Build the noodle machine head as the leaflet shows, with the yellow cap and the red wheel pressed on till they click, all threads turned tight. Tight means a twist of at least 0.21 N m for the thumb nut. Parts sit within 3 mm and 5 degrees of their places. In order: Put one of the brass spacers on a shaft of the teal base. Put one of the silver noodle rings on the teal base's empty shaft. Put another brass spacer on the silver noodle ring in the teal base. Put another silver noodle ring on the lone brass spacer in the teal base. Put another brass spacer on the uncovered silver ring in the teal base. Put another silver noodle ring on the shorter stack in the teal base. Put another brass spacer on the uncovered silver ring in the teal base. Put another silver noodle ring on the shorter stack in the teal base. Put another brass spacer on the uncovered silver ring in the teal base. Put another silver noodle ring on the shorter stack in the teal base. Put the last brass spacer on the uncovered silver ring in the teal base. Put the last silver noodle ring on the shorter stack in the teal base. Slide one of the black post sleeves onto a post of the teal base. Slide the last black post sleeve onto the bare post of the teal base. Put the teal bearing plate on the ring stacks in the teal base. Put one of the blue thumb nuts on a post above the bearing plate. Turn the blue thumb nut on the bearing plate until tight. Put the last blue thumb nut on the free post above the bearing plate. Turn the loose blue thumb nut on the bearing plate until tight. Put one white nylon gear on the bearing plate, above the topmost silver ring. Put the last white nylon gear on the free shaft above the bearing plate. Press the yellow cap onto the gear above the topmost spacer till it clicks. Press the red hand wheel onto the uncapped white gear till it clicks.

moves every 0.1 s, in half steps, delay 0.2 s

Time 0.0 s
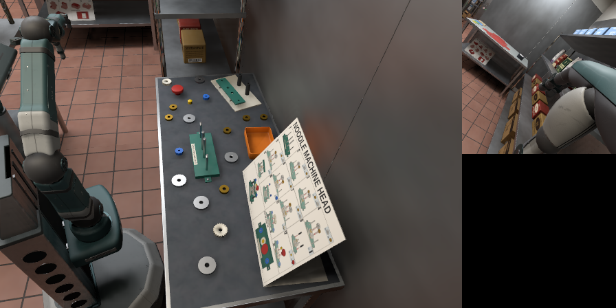C548 R369634493491588547491452587096t515488623i521606624m504606625e389663380

hold
R500498500
R500490500e500490500
R500480500e500478500
R500470500e500468497
R500462500e500462500
R500454500e500458503
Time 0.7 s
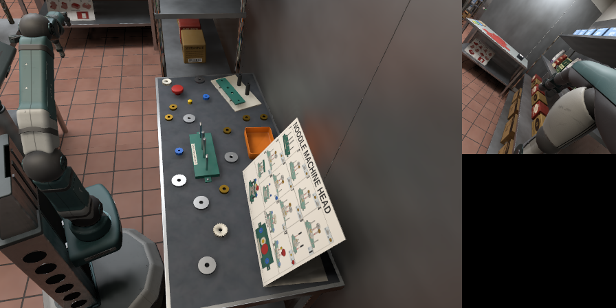C548 R369632493491588547491452587096t515488623i521606624m504606625e389661380

R500446500e499456508
R500450500e498456507
R500456500e500458500
R502460499e500458497
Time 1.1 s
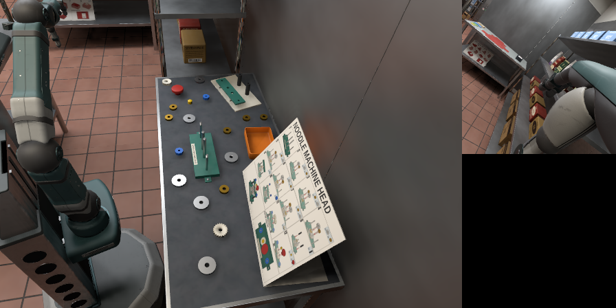C548 R369622493491588547491452587096t515488623i521606624m504606625e389652381

R502460499e500460497
R500458500e500460500
R500460500e500460500
R500460500e500460500
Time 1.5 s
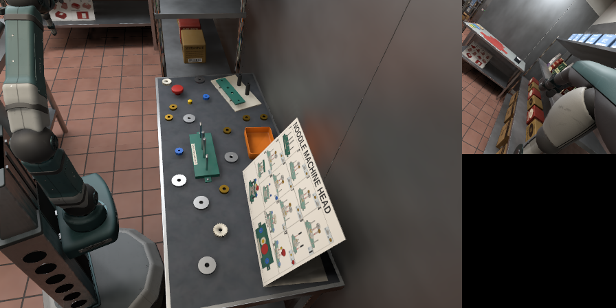C548 R369612493491588547491452587096t515488623i521606624m504606625e389642381

R500460500e500460500
R500462500e500460497
R500462500e500460497
R500458500e500460500
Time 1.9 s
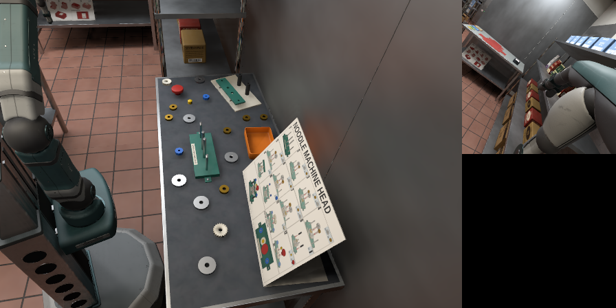C548 R369603493491588547491452587096t515488623i521606624m504606625e389633381

R500458500e500460500
R500460500e500460500
R500460500e500460500
R500462500e500460497
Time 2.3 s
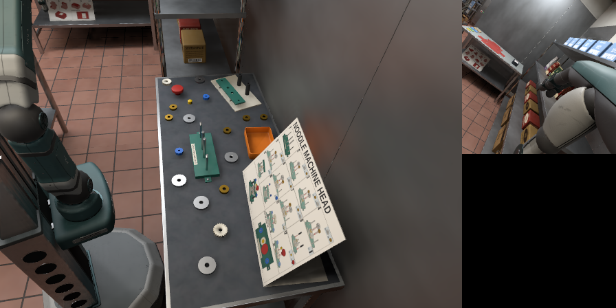C548 R369594493491588547491452587096t515488623i521606624m504606625e389624381

R500460500e500460497
R502458499e500458500
R500458500e500460500
R500464500e500460497
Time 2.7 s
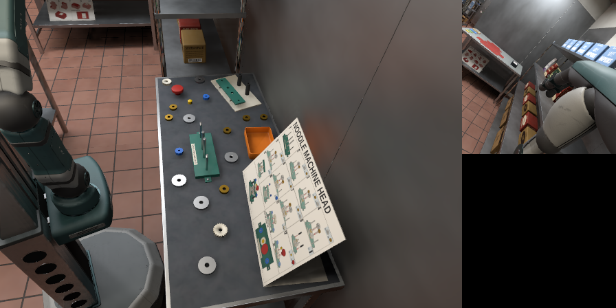C548 R369585493491588547491452587096t515488623i521606624m504606625e389615381

R500474500e501462489
R500482500e501476492
hold
hold
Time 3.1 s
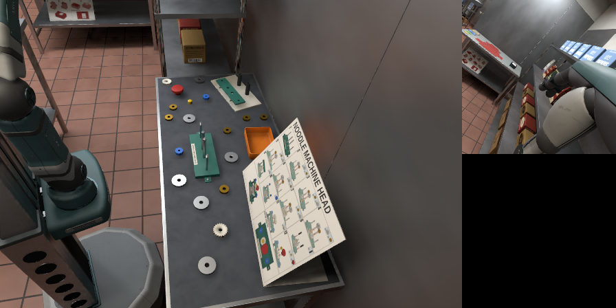C548 R369578493491588547491452587096t515488623i521606624m504606625e389607380

hold
hold
hold
hold
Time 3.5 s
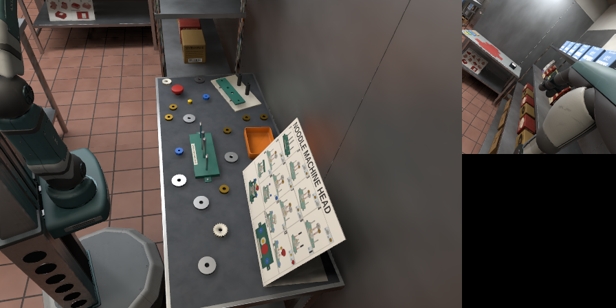C548 R369577494491588547491452587096t515488623i522605624m505606625e389606380

hold
Ri501500500m501500500
Ri502500500m502500500
Ri502500500
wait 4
R517510504497504500500t500505501i500493501m500494500
R535522510494510500500t500511501i500485501m500488500
R558534516492516499500t500514501i501486501m500488500
R578546517487522498500t500513500i501489500m500488500
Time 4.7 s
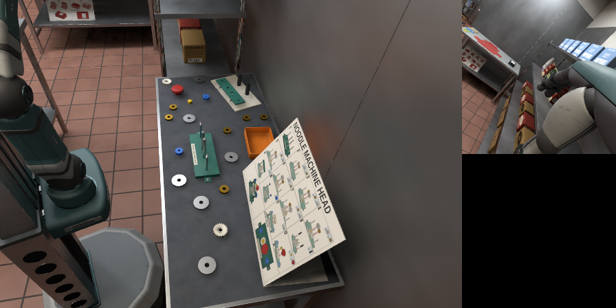C548 R371579494492588546493454588096t515491624i523600625m506603625e389606380

R588550514486524499500t500512500i500489500m500488500
R593552510486526499500t500512500i500489500m500488500
R596552504486526499500t500502500i500501500m501497500
R597554499486526499500t500511499i500497499m500496499
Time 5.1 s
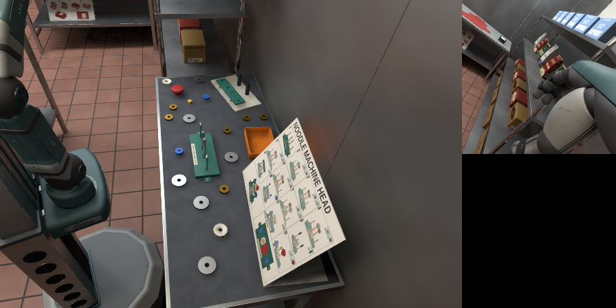C548 R387589497499592538508462592062t515508624i524584626m506586625e386606380

R596554491487526500500t500503500i500496500m500495500
R596552486487526500500t500504500i500495500m500495500
R595552479487524500500t500507500i500496500m500497500
R594554474486524502500t501520496i499491498m500492498
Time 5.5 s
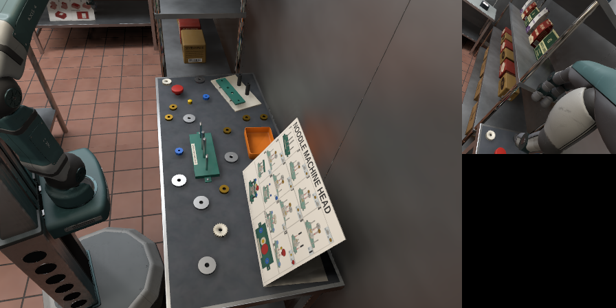C548 R407601496505596529526471592049t515516624i524579625m506580625e383606380

R592552468487526503500t500499500i500501500m500499500
R589552463487526503500i500503501
R588554455485526505500
R586554452485526505500i500501500
